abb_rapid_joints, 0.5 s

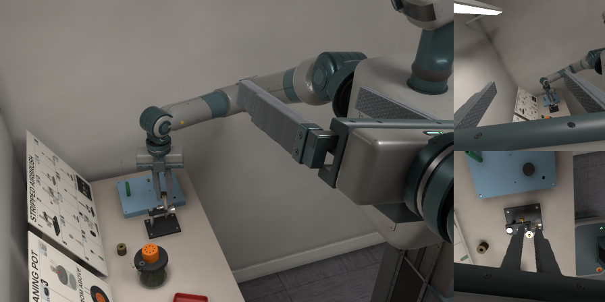R joints 8 58 -13 111 -121 98 131, 455 -489 126, 0 0 -100, -96 29 0, 19. L joints 102 71 -50 107 -23 65 -42, 418 240 842, 7 -98 -16, -97 -3 -24, 128. Torso joints 842. Base. Camera 629 604 1078, -26 -77 -59, -95 32 0
T_ROB_R: MoveAbsJ [8.5,58.3,-12.6,110.5,-120.5,98.4,130.9], vmax, fine, tool0;
T_ROB_R: g_MoveTo 19.3;
T_ROB_L: MoveAbsJ [101.7,71.1,-49.8,106.6,-23.4,65.4,-41.9], vmax, fine, tool0;
T_ROB_L: g_MoveTo 128.0;
Set_torso [842.2];
Set_base [0.0,0.0,0.0];

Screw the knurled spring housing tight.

T_ROB_R: MoveAbsJ [13.5,65.3,-24.0,110.4,-115.5,90.4,68.0], vmax, fine, tool0;
Set_base [0.1,0.0,0.0];
